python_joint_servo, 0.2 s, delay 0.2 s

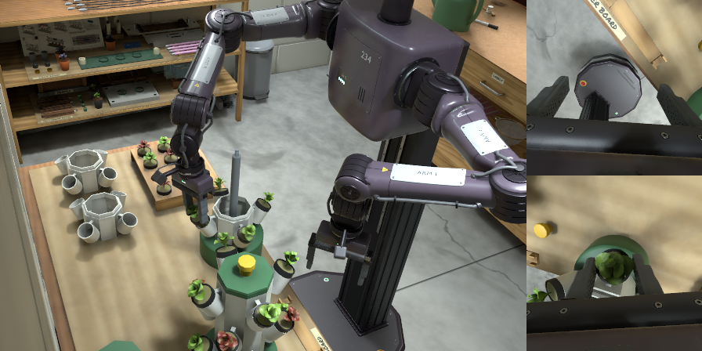R joints 88 11 -107 67 -67 13 -50, 541 -5 170, -6 18 -98, 31 -93 -19, 44. L joints 95 80 -112 130 -76 -11 3, 324 305 188, 0 0 -100, 69 -72 0, 110. Torso joints 844. Base. Camera 926 983 1138, -39 -68 -62, -89 44 8
right.servo_j([1.540, 0.193, -1.859, 1.178, -1.163, 0.225, -0.872])
right.gripper.move(0.044)
left.servo_j([1.659, 1.389, -1.959, 2.274, -1.325, -0.183, 0.054])
left.gripper.move(0.110)
torso.move(0.844)
base.move(0.000, 0.000, 0.000)

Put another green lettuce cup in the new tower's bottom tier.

right.servo_j([1.516, 0.201, -1.863, 1.199, -1.143, 0.199, -0.861])
right.gripper.move(0.038)
left.servo_j([1.659, 1.389, -1.959, 2.272, -1.324, -0.183, 0.052])
